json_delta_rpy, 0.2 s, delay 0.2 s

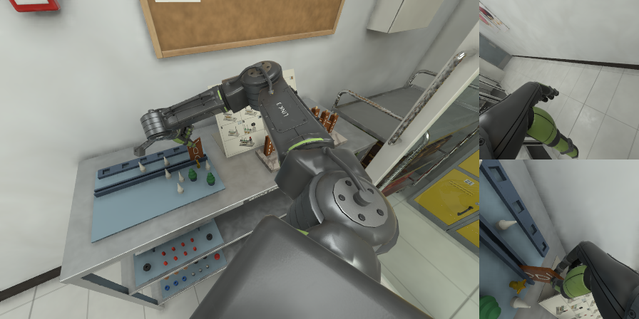R 539 -370 114, -24 -49 -84, 90 -43 0, 0, tips 15 35 124, 17 54 126, 6 44 68, -10 40 60, -21 40 55. L 269 483 255, 0 0 -100, -85 -53 -1, 96, tips 15 12 123, 21 -106 124, 4 -106 125, -13 -107 122, -28 -104 102. Base. Head -52 46. Camera 70 -63 565, 43 -55 -72, -79 -61 0

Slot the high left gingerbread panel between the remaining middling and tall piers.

{"right": {"position": {"x": -1.7, "y": -1.6, "z": 22.9}, "middle": {"middle_x": 0.0, "middle_y": 0.0, "middle_z": -1.9}, "little": {"little_x": -0.3, "little_y": 0.8, "little_z": -1.2}}}
